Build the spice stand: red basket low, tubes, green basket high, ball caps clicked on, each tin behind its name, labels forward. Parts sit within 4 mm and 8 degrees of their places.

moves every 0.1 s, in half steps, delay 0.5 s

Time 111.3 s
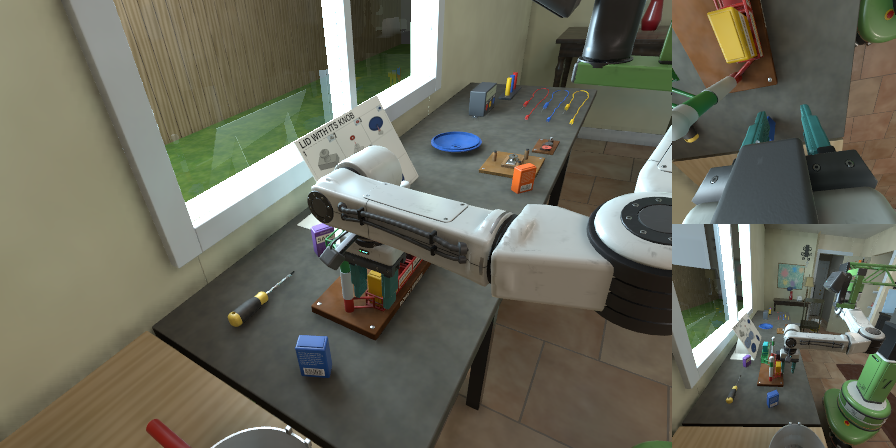C533 R500623376499600500583501444046e556558315

hold
R497496499501494502500
R493494497501484502503
R485494495501464506500
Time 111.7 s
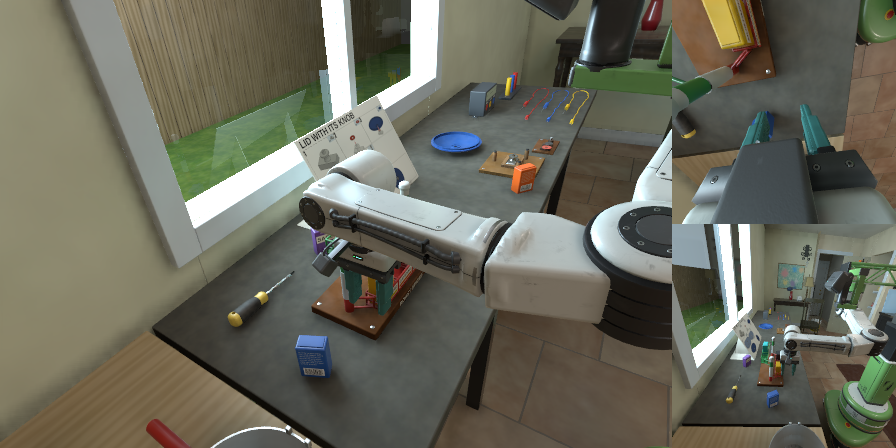C533 R499622374499600500583501444046e554558313

R480498494503446510508
R473504491507428512500
R465510489510416513500e510518497
R462514488512410512500
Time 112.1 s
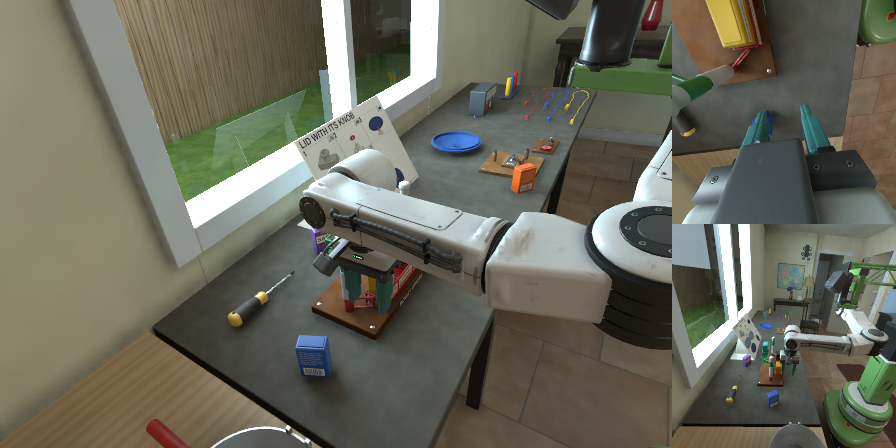C533 R498622374499600501585502448046e555559313

R462514488514408512500
R462514488517406513500
R464514487520408514500
R464514487522408513500e514536503
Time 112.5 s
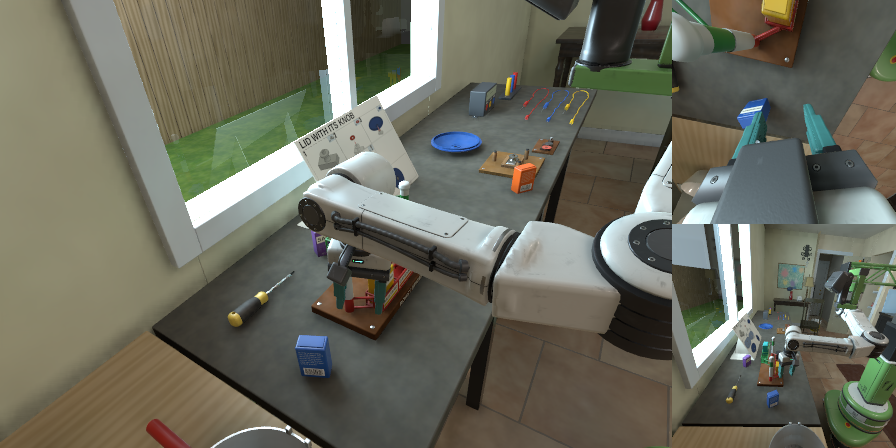C533 R492623372490599503599510496054e556562312

R464512487523410512500e513536506
R467512487523420512500e512536509
R470510490522432510500e513532506
R480506494516452507503
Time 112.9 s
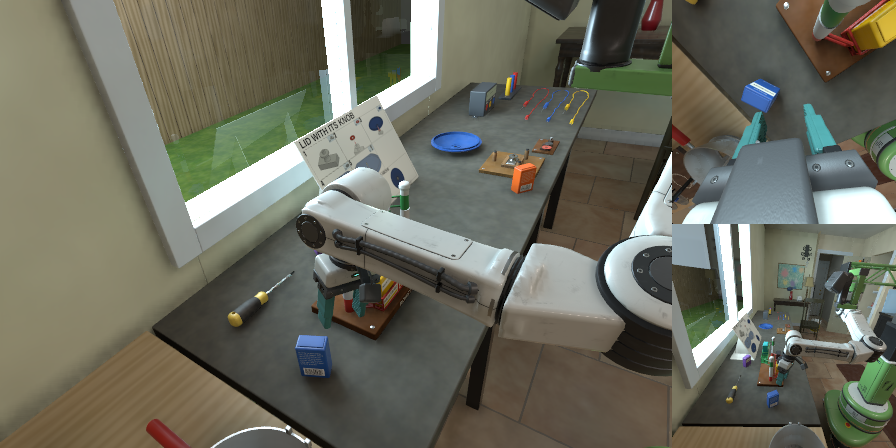C533 R484626369479598504578514560054e559570313

R488504496509470504500
R495502499505484501500
hold
hold
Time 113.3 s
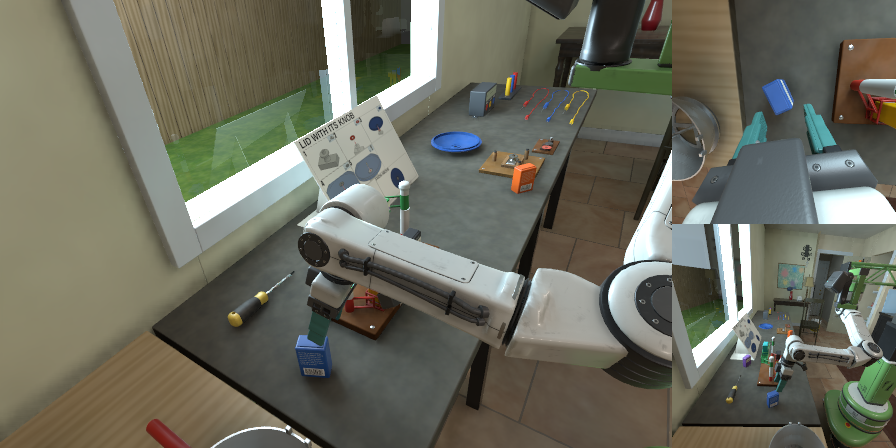C533 R477629367469595505530505595054e562577314

hold
hold
hold
R496512500
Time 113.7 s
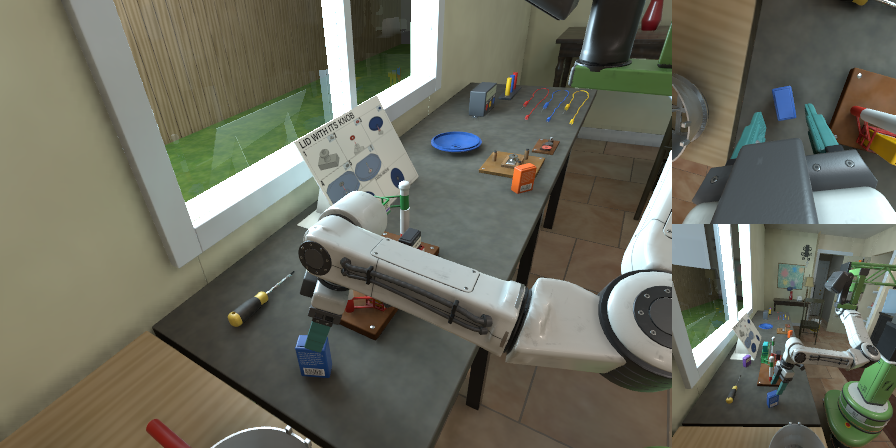C533 R475629366467594505515500599057e562579315

R489528502501502502500
R484544505
R483550503498500501460
R485542502498500501460
R491526501500500500460
R497512499
